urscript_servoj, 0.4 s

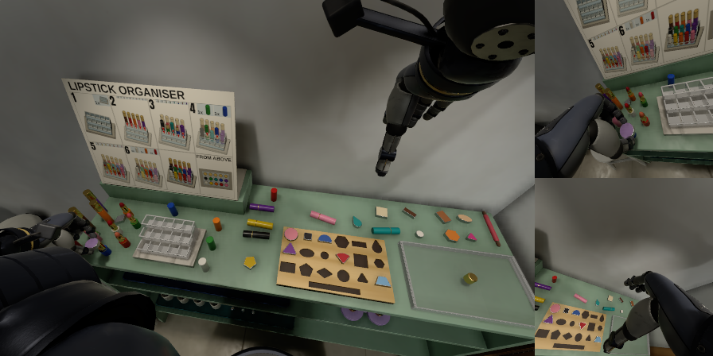R joints 147 19 -114 116 100 -67 91, 441 -13 415, 0 0 -100, 100 0 0, 96, tips 15 -12 123, 21 106 124, 4 106 125, -13 107 122, -28 104 102. L joints -50 14 66 127 60 -66 7, 192 532 99, 14 -17 -98, -78 -62 0, 14, tips 15 -26 124, 15 -66 125, 6 -45 65, -10 -41 58, -21 -41 53. Torso joints 753. Base. Camera 121 32 642, 60 27 -75, 41 -91 0
servoj([2.5628, 0.3277, -1.9940, 2.0179, 1.7528, -1.1625, 1.5819]) # right
rq_move(0) # right
set_thumb([0.015, -0.012, 0.123]) # right
set_index([0.021, 0.106, 0.124]) # right
set_middle([0.004, 0.106, 0.125]) # right
set_ring([-0.013, 0.107, 0.122]) # right
set_little([-0.028, 0.104, 0.102]) # right
servoj([-0.8650, 0.2477, 1.1461, 2.2136, 1.0528, -1.1534, 0.1192]) # left
rq_move(217) # left
set_thumb([0.015, -0.026, 0.124]) # left
set_index([0.015, -0.066, 0.125]) # left
set_middle([0.006, -0.045, 0.065]) # left
set_ring([-0.010, -0.041, 0.058]) # left
set_little([-0.021, -0.041, 0.053]) # left
set_torso([0.753])
set_base([0.000, 0.000, 0.0000])

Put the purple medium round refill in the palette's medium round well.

servoj([-0.8449, 0.2810, 1.1185, 2.2077, 1.2172, -1.2242, -0.1498]) # left
rq_move(255) # left
set_thumb([0.016, -0.034, 0.123]) # left
set_index([0.016, -0.059, 0.124]) # left
set_base([0.000, 0.000, -0.0005])
